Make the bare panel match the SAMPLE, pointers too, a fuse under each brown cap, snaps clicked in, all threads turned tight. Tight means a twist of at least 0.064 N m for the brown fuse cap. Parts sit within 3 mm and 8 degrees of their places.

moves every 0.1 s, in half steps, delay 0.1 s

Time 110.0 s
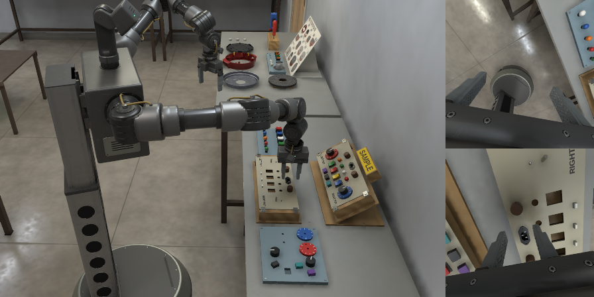C533 R567750575500600500400500503052e525659537 L488706689500600500571500430110e439614720

R513500374500504500500
R514500365500506500500
R514500365
R515500367500504500500
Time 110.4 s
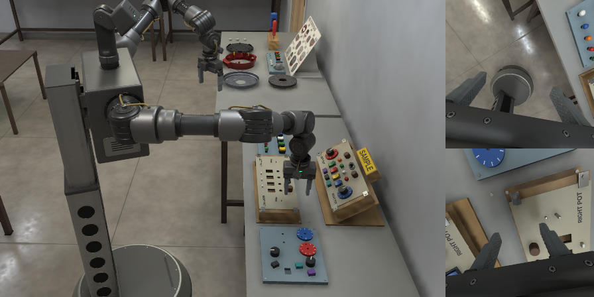C533 R570750550500600500400500507066e525657517 L489705689500600500571500430110e439614720

R514500371500504500500
R513504384500506500500e483494438
R510512405e487500458
R507524431
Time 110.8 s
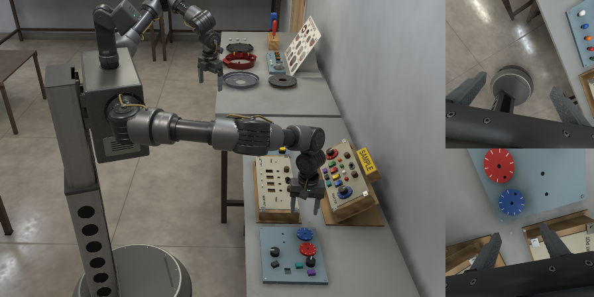C533 R572750526500600500400500510066e522657501 L489705689500600500571500430110e439614720

R503538456500502500500
R502542478
R503532490
R501520497
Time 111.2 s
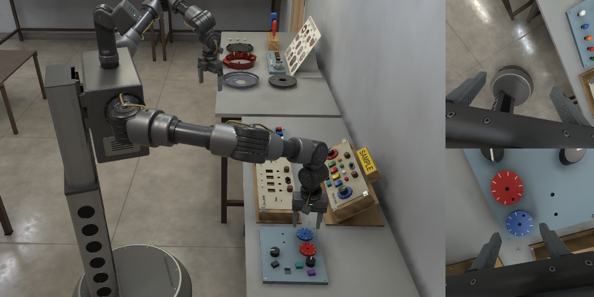C533 R573757518500600501401500511066e520660497 L489706689500600500571500430110e439614720

hold
R499502503
hold
hold
